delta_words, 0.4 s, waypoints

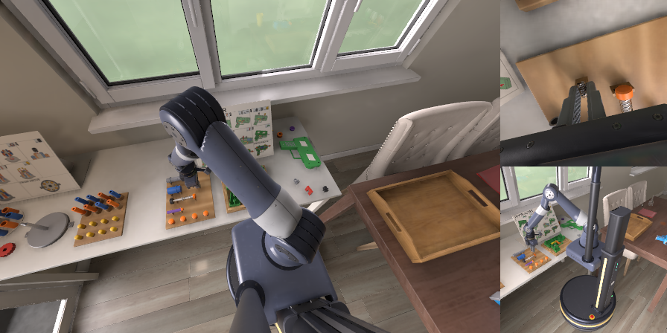R -257 732 357, 0 100 0, 25 0 -97, 12. Base. Head -13 58. Camera 1519, 0 85 53, 100 0 0

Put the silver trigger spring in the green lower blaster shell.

R left 1 up 7 away 1 tipaway 0 close 6 B500500500
